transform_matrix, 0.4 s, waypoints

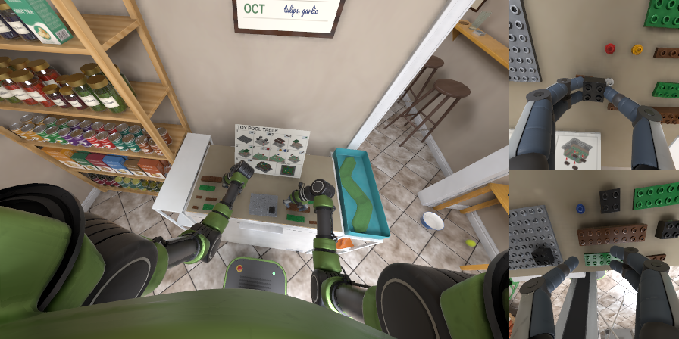R 444 -158 90, 0 1 -100, -1 -100 -1, 45, tips 0 -32 145, 12 31 147, -12 30 147. L 513 183 61, 0 0 -100, 2 100 0, 26, tips 0 21 144, 12 -22 146, -12 -22 146. Base. Camera 102 9 947, 54 7 -84, 13 -99 0
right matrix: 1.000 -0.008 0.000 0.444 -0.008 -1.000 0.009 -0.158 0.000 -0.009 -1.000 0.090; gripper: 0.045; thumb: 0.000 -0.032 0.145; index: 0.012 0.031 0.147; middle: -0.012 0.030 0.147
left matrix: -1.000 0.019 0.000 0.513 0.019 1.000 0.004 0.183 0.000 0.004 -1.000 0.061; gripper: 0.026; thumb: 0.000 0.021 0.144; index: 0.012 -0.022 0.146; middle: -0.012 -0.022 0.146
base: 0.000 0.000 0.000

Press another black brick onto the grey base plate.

right matrix: 0.999 -0.039 0.003 0.460 -0.039 -0.999 0.001 -0.278 0.003 -0.001 -1.000 0.076; middle: -0.012 0.031 0.147
left matrix: -1.000 -0.018 0.003 0.496 -0.018 1.000 -0.003 0.076 -0.003 -0.003 -1.000 0.060; gripper: 0.011; thumb: 0.000 -0.001 0.135; index: 0.012 -0.003 0.139; middle: -0.012 -0.003 0.139
